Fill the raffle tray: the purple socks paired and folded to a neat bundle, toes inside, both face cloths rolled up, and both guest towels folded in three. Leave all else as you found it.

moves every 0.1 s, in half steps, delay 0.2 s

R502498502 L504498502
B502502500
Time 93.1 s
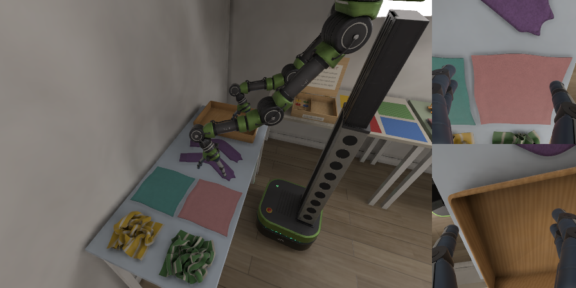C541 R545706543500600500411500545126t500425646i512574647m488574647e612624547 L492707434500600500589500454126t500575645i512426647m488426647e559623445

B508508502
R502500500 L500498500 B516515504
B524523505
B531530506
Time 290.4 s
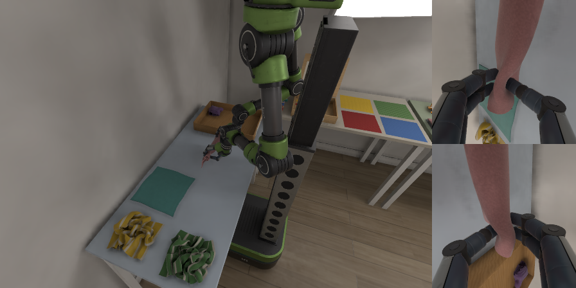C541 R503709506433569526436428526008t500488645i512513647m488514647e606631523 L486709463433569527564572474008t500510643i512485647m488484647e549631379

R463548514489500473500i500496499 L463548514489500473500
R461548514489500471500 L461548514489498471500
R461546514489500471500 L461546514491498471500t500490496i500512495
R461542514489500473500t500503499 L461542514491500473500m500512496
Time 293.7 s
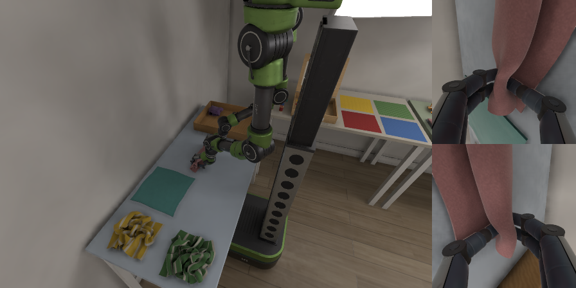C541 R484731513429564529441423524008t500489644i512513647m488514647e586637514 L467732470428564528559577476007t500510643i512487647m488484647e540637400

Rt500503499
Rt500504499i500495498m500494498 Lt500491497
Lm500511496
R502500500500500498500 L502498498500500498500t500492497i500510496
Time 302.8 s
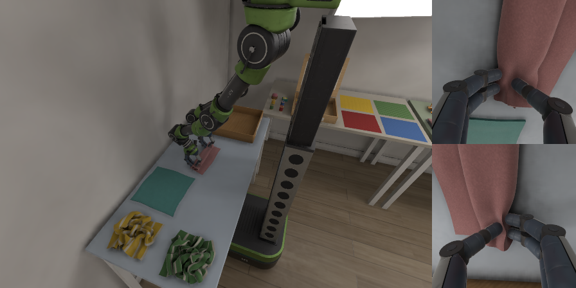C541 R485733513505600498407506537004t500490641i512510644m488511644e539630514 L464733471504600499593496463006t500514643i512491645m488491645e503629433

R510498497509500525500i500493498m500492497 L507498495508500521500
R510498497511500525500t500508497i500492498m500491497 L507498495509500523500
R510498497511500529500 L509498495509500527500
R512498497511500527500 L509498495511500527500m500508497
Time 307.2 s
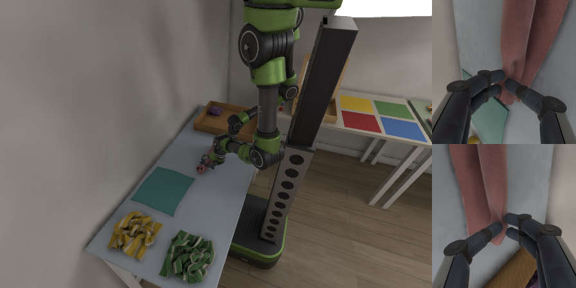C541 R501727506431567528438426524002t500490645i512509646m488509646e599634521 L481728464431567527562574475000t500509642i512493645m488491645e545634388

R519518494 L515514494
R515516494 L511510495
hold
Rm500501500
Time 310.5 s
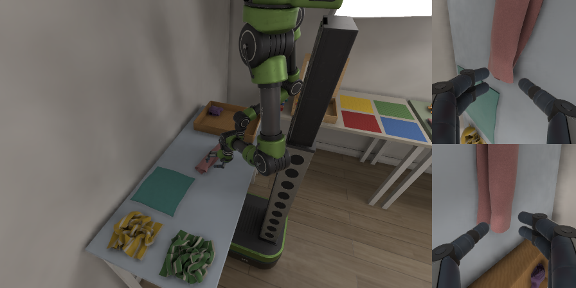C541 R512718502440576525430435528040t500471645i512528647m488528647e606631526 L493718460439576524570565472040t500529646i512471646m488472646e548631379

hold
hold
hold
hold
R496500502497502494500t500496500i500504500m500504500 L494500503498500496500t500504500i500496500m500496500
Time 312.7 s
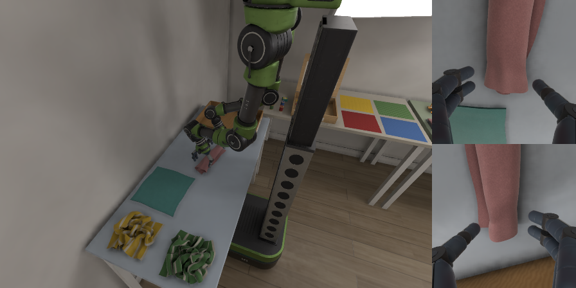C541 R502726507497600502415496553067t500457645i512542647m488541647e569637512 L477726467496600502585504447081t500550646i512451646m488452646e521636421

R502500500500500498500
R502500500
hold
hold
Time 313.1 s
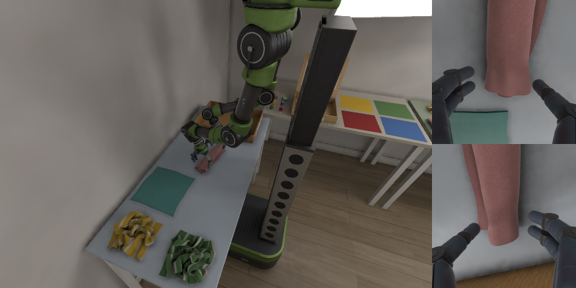C541 R502727507500600500416500554067t500457645i512542647m488541647e567637512 L477727467499600500584501446081t500550646i512451646m488452646e520635422

R500506500 L504500498500500498500
R502512498 L506500497
R502522498 L509502495
R504526498 L509506495
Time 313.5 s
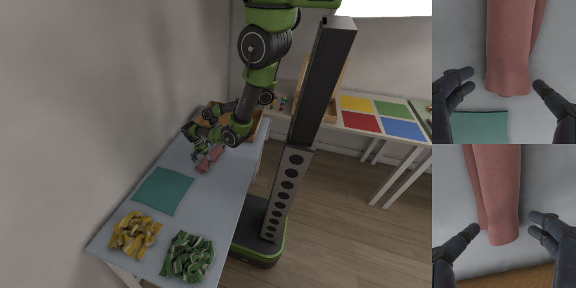C541 R502727507500600500416500554067t500457645i512542647m488541647e566637512 L477727467500600500584500446081t500550646i512451646m488452646e520635422

R502528498498500498500 L509510495
R504524498 L510512497
R502516498 L506514497
R502508500 L504516498
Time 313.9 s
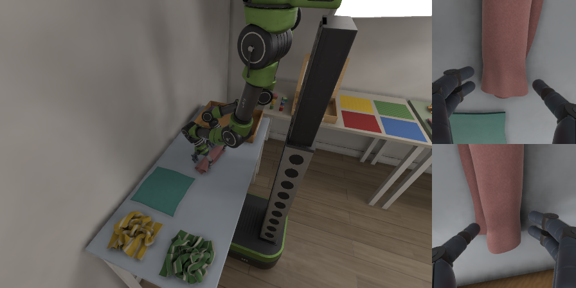C541 R502732506501600499416501554067t500457645i512542647m488541647e563637512 L478728467500600500584500446081t500550646i512451646m488452646e520635422

R502504500500500498500 L502518498
R502502500 L502520500
L502520500
R502498500498500498500 L502518500
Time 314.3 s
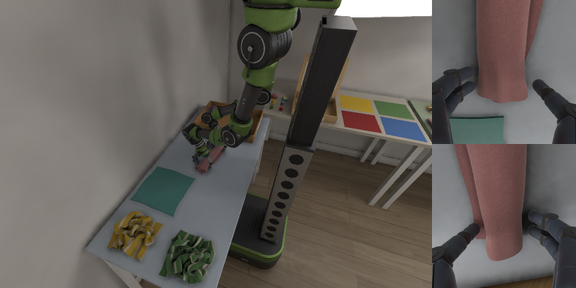C541 R502734506502600499416502554067t500457645i512542647m488541647e562636512 L479731466500600500584500446081t500550646i512451646m488452646e519635423

R500498500
hold
hold
hold
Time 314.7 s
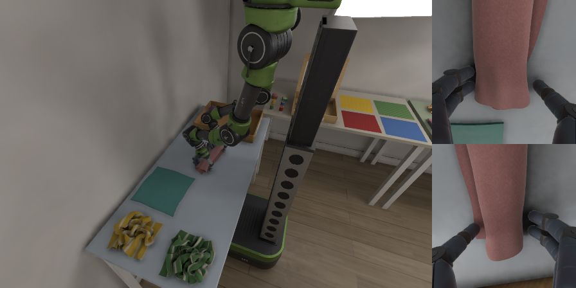C541 R502734506503600498416503554067t500457645i512542647m488541647e561636512 L479734466500600500584500446081t500550646i512451646m488452646e518635424

Rt500504500i500496500m500496500 Lt500496500i500505500m500505500
Rt500512500i500488500m500488500 Lt500488500i500512500m500512500
Rt500512500i500488500m500488500 Li500512500m500512500
Rt500512500i500488500m500488500 Lt500488500i500512500m500512500
Rt500512500i500488500m500487500 Lt500488500i500512500m500512500
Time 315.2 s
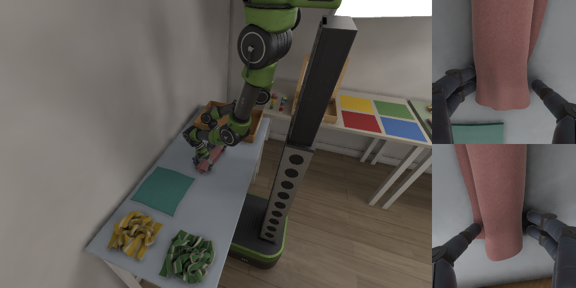C541 R502734506503600498416503554053t500464645i512535647m488535647e561636512 L479734466500600500584500446067t500543646i512458646m488459646e518635424

Rt500512500i500487500m500487500 Lt500488500i500512500m500512500
Rt500512500i500487500m500487500 Lt500488500i500512500m500512500
Rt500504499i500496499m500496499 Lt500487500i500512500m500512500
Rt500511496i500491497m500490497 Lt500488500i500512500m500512500
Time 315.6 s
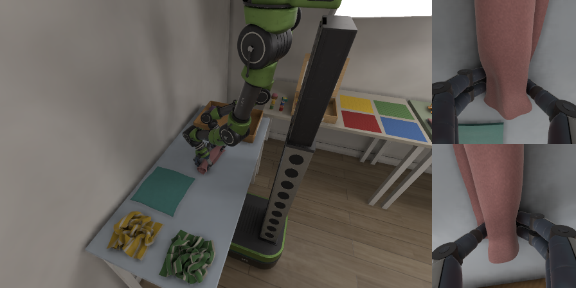C541 R502734506503600498416503554026t500478646i512521647m488521647e561636512 L479734466500600500584500446039t500529646i512472647m488472646e518635424

Rt500517493i500487495m500486495 Lt500495498i500503499m500503499
Rt500517494i500487496m500486495 Lt500489496i500509498m500508498
Rt500511496 Lt500484494i500513496m500513496
Lt500485494i500514496m500513496
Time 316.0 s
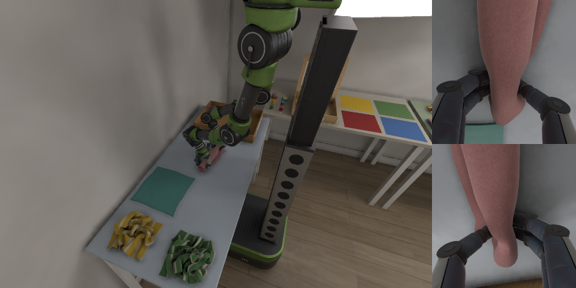C541 R502733506503600498416503554007t500488642i512513645m488513645e561636512 L479734466500600500584500446019t500518645i512481647m488481646e518635424

Ri500491497 Li500511496
Lt500488495
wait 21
R504496498505498506500 L502494500502500504500
R504488498507498509500 L502484500505498507500
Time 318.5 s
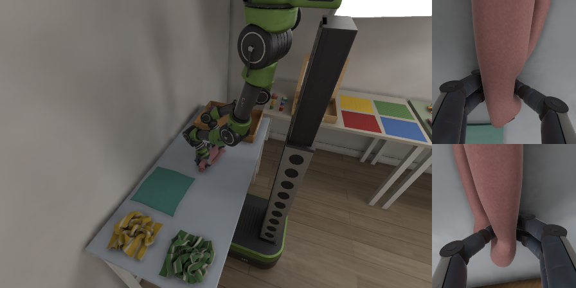C541 R502733506503600498416503554007t500489642i512513645m488512645e561636512 L479734466500600500584500446010t500513644i512486645m488485645e518635424

R506474499512496517500m500491497 L504470500510496515500
R506460501515494522500 L504456500512494519500
R508450503515492528500 L506448501515492524500
R509444505516490530500t500510497 L509442505515492526500
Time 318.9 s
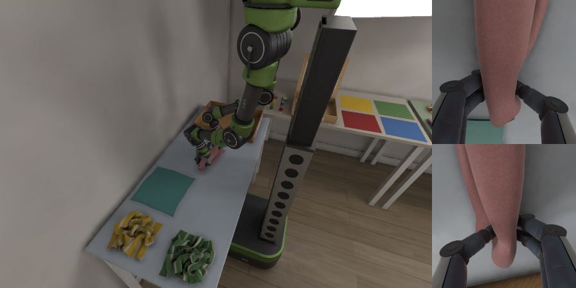C541 R502730507495600504415493552007t500489642i512512645m488512645e569637512 L479730467493600504585508448009t500512643i512486645m488485646e524636418

R508440517518490530500 L512436515515492528500
R507434529518492530500t500510496m500490496 L517432524515492528500
R509434541516492530500t500509496i500490496 L520432534516490530500
R510436549516492530500t500508497i500491497m500490497 L523436542516490530500m500511496
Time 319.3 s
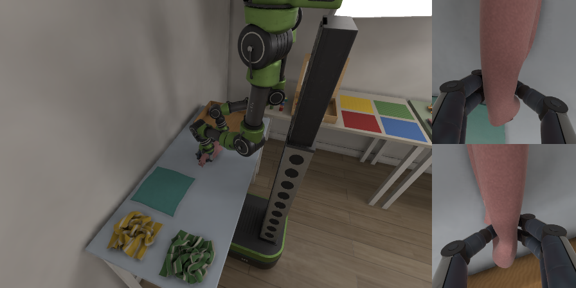C541 R503720509477596513415474546006t500490643i512513646m488513646e584637512 L480719469477597512585526454009t500512643i512486645m488485646e534637409

R511442557515492528500t500507498 L526444549515492526500
R511448563513492523500i500492497m500491497 L526450555513492523500
R512454573510492519500t500506498 L526456566510492519500
R513460581508492515500t500505499i500493498m500492497 L527460573508492515500
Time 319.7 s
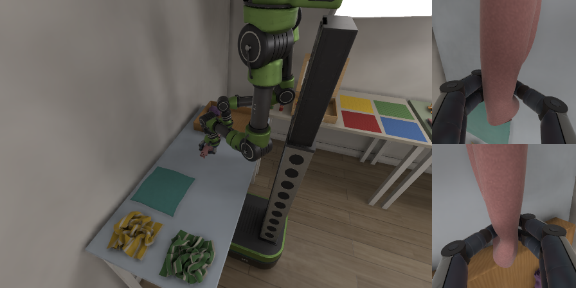C541 R504709519461590518419456539006t500490643i512513646m488513647e596635510 L484709477461590518581543461008t500511643i512486646m488485646e538637403

R514468587508492515500t500504499i500494498m500493497 L525468582508492513500
R516476591508492513500t500503499i500494498m500494498 L526476586508492513500
R518486590507494509500t500502500i500495498 L526486586
R520492588t500501500i500496498m500495498 L526492588
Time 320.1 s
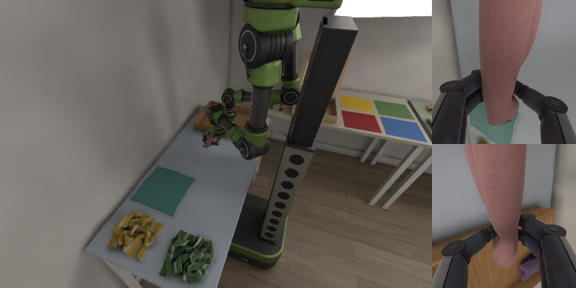C541 R506703533452585519421448533007t500489643i512514647m488513647e601633504 L488703491452585520579552467008t500511643i512486646m488485646e535637407

R522498588t500501500m500496498 L526496588
R522500586t500501500i500497499m500496499 L524498586
R521500574t500500501m500497499 L521498574
R517498556 L515498557
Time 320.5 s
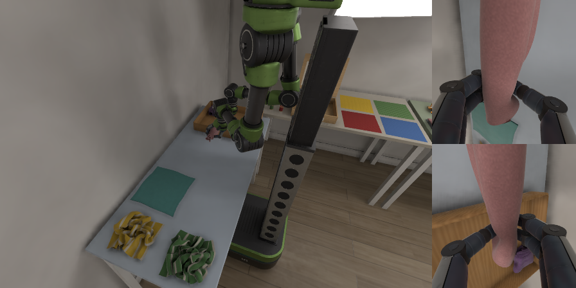C541 R509703549449584520422446531009t500488644i512514646m488513647e596634498 L492702506450584520578554468008t500511643i512486646m488485646e531637418

R512498533i500498499 L510498533
hold
Rt500501500i500498500
R502498498 L502500498
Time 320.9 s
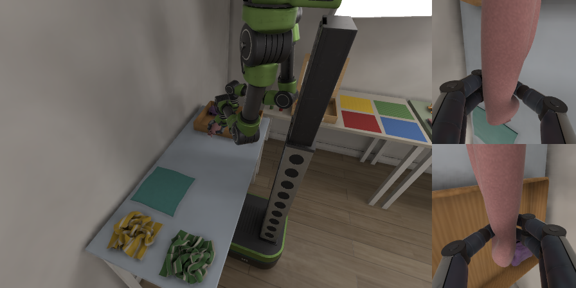C541 R511703556450584520422446531010t500487645i512514646m488513647e593634497 L494702514450584520578554468008t500511643i512486646m488485646e530636425

Ri500498500m500498500
hold
B498497500
B494490500
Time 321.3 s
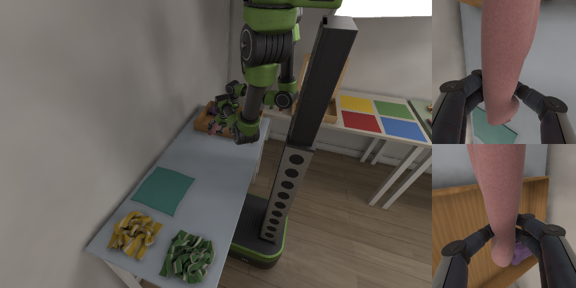C541 R512702556450584520422446531010t500486646i512514647m488513647e593634497 L494702514450584520578554468008t500511643i512486646m488485646e530636425

L504498500500498502500 B487479500
B481468500
B475459500
R511500507498500502500 B471453501
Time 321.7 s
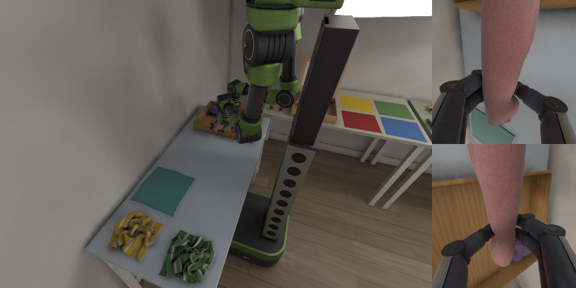C541 R518702561450584521422446531010t500486646i512514647m488513647e601634503 L501702518450584521578554469008t500511643i512486646m488485646e538636431

B468449501
B467447500
B468448500
B470452500
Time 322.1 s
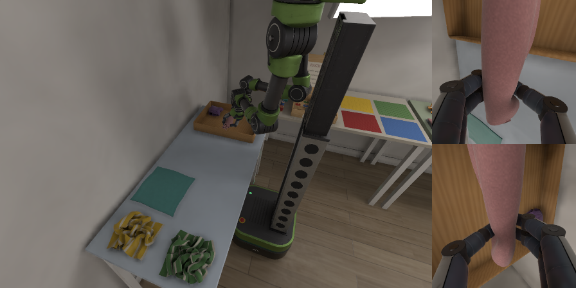C541 R541702578449584520422445531010t500486646i512514647m488513647e622634518 L523702535449584520578554469008t500511643i512486646m488485646e559636446

B474458500
B479465500
B484474501
B491485500
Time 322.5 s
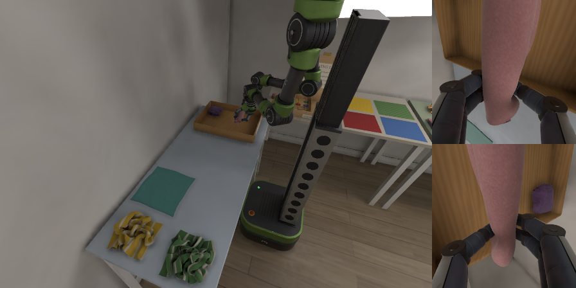C541 R559702591449584520422445531010t500486646i512514647m488513647e640634532 L541702549449584520578554469008t500511643i512486646m488485646e576636459

hold
hold
R494500497
hold
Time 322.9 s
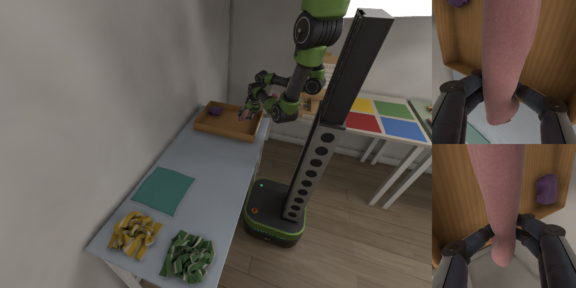C541 R562702593449584520422445531010t500486646i512514647m488513647e643634535 L545702551449584520578554469008t500511643i512486646m488485646e580636462

hold
hold
hold
Rt500501500
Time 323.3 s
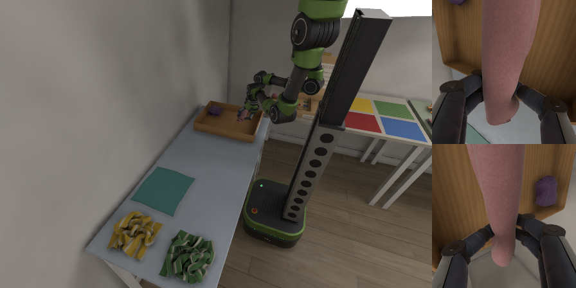C541 R561703594449584520422446531010t500486646i512514647m488513647e643634534 L544702551450584520578554469008t500511643i512486646m488485646e580636462

hold
hold
hold
L502498498
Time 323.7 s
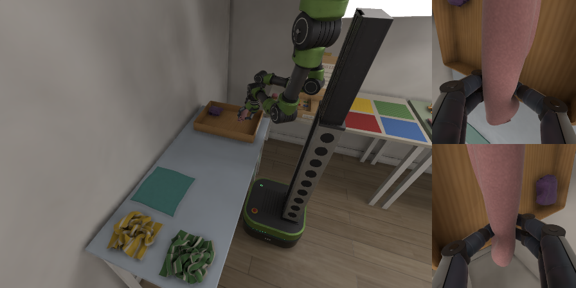C541 R562703594449584520422446531011t500486646i512514647m488513647e643634535 L544702551450584520578554469008t500511643i512486646m488485646e580636462

hold
R504502498 L504502498
R506510497500500496500 L508512497500500496500
R509522495497500492500 L511524495497500494500
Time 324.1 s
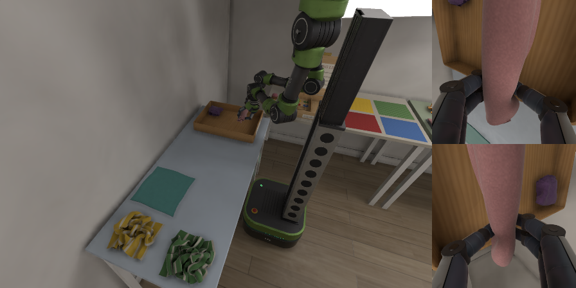C541 R562703594449584520422446531011t500486646i512514647m488513647e643634534 L544702551450584520578554469008t500511643i512486646m488485646e580636462

R513534494497500490500 L513536494497500490500
R513544494494500487500 L513544494494500487500
R510548497494500485500 L511548495494500485500
R504548500494500483500 L506548497494500483500
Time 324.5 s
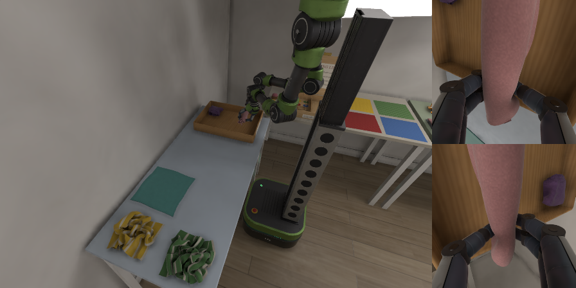C541 R564708593454587518419450532011t500486646i512514647m488513647e641635536 L546708550454587518581549468008t500511643i512486646m488485646e579636464

R502548498492500481500 L502548498494500481500
R498544500492500483500m500498499 L498544498494500483500
R498542500494500487500 L496542498494500487500
R494538501 L494536501
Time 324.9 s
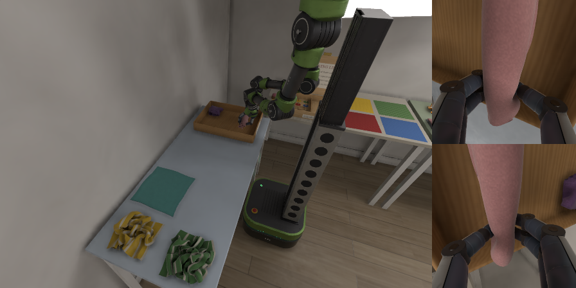C541 R564717593463592514415461534011t500486646i512513647m488513647e636636541 L547717550463592515585540466008t500511643i512486645m488485646e577634469

R488532503500500500500 L488534501500500498500
R484528504502500504500 L484530504502500504500
R479526506503500508500 L479526506503500508500
R477524507505500509500 L477524507505500509500
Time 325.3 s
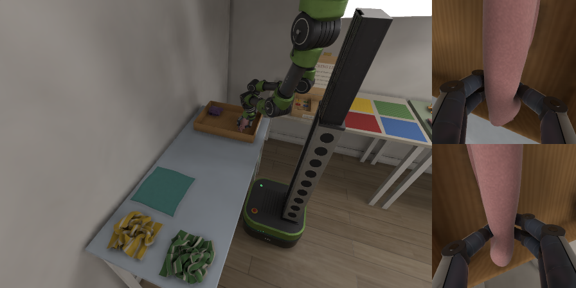C541 R562723594465593514414463534010t500485646i512513647m488513647e632637543 L545723551465593514586537466008t500512643i512486645m488485646e575633473

R477522507506500513500 L477522509506500513500
R479520506506500515500 L479522506508500515500
R481520506508500519500 L481520506508500519500
R481516506508500519500 L483516506508500519500
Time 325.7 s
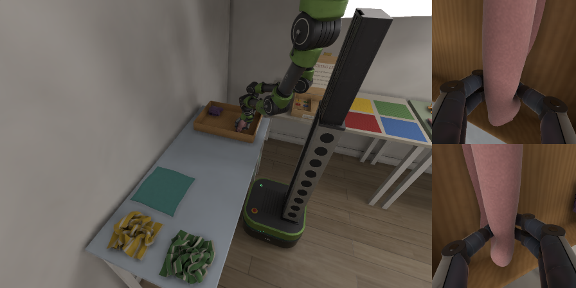C541 R558727595459590516417456533011t500486646i512513647m488513647e631637545 L541727553459590516583544467008t500511643i512486645m488485646e574632475

R486514504506500517500 L486512504508500517500
R488508503506500513500 L488508503505500511500
hold
L498500498502500504500
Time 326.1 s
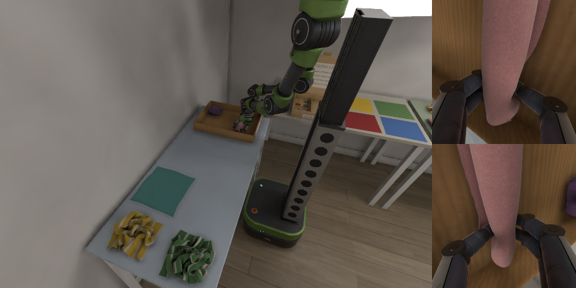C541 R555730597450585519421447531010t500486646i512514647m488513647e631637544 L538730554451585520579553469008t500511643i512486646m488485646e575632476

L500498498
hold
hold
hold
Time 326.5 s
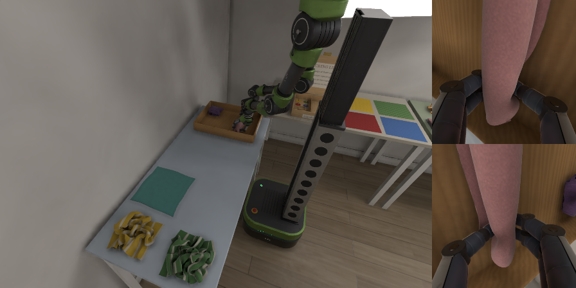C541 R554730597449584520422445531010t500486646i512514647m488513647e631637544 L537730554449584521578555469008t500511643i512486646m488485646e575632475

hold
hold
L500500496
R502498498
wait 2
R500498498497500490500 L500498498498498500500
R498498498494500483500t500497500i500502500m500502500 L500496498t500496498i500505498m500506497
R500498498492500481500t500487500i500512500m500513500 Lt500511502i500492501m500493500
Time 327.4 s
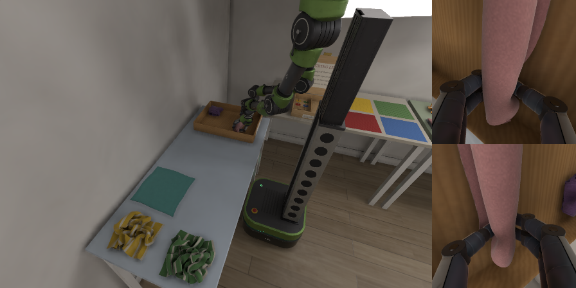C541 R554730597449584520422446531010t500486646i512514647m488513647e631637544 L537730554449584521578555469008t500511643i512486646m488485646e575632476

R502498498494500485500t500479500i500520500m500521500 L502498498500500496500t500523503i500481501m500482501
R506498497494500487500t500480499i500519499m500520499 L504496498497500490500t500525503i500479501m500480501
R507498495494500485500t500481499 L508496497494500483500t500518501i500485500m500485500
R511500495494500483500t500484500 L509498495492500479500t500513501i500493500m500493500
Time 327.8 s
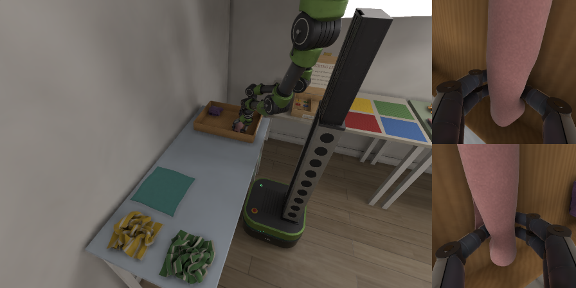C541 R554730597458589517417455533035t500475645i512527647m488527647e627637547 L537730554450585519579553469033t500525645i512474647m488474647e574632476

R511502495494500485500t500486500m500502500 L509502495492500479500t500512501
R509502495494500487500t500488501i500501500 L509502493492500483500t500510500
R509502495495500489500 L509502493494500485500t500510500
R511502493495500491500 L511500493494500487500t500509500
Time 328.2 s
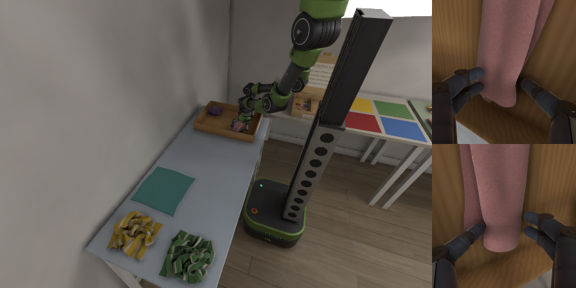C541 R555729596466593514413464534056t500463644i512536646m488536646e624637549 L538729554460590516584543467053t500534645i512464647m488464647e572631479

R511502493497500492500 L509500493495500489500
R511502493497500492500t500495501 L509500493495500491500
R511502495497500492500t500496501 L509500495497500490500
R511502495497500494500t500498501 L509500495497500492500t500501501
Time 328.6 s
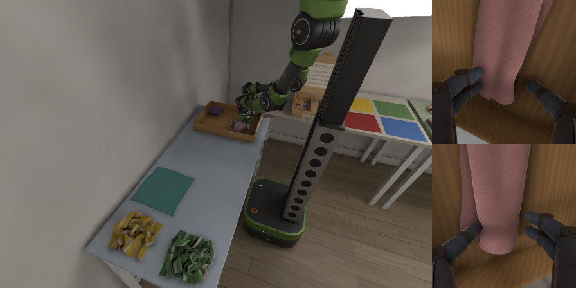C541 R557729596472595511411470535060t500459645i512536646m488536647e623637550 L540729553467594513587535466060t500541645i512464647m488464647e570630481

R511502495497500494500t500499501 L509500495497500492500t500499501
R511500495t500500501 L509498495497500494500t500498501
R509500495498498496500 L509498495497500494500t500497500
R509496493t500501500 L509494495497500494500t500496500
